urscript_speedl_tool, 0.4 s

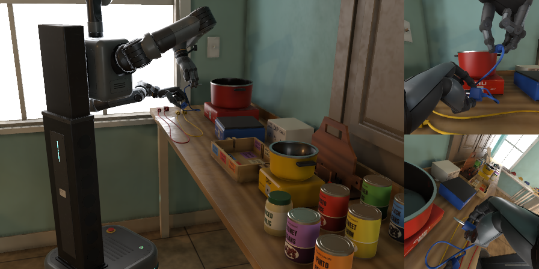R -42 369 1918, 12 99 4, 37 0 -93, 15, tips 16 31 123, 25 63 124, 6 61 124, -14 43 56. L -90 477 1977, 67 65 -37, -73 46 -51, 7, tips 8 -30 122, 25 -62 125, 6 -45 63, -14 -43 56. Base. Camera 574, 0 31 95, 100 -1 0

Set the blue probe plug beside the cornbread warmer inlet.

speedl(in_tool([-0.066, 0.207, -0.002, -0.05, 0.00, 0.33]), a=5) # right
rq_move(253) # right
set_thumb([0.000, 0.000, 0.000]) # right
set_index([0.000, 0.000, 0.000]) # right
set_middle([0.000, 0.000, 0.000]) # right
set_ring([0.000, 0.000, 0.000]) # right
speedl(in_tool([0.027, 0.003, 0.018, 0.00, 0.00, 0.00]), a=5) # left
rq_move(255) # left
set_thumb([0.000, 0.000, 0.000]) # left
set_index([0.000, 0.000, 0.000]) # left
set_middle([0.000, 0.000, 0.000]) # left
set_ring([0.000, 0.000, 0.000]) # left
set_base([0.000, 0.000, 0.000])
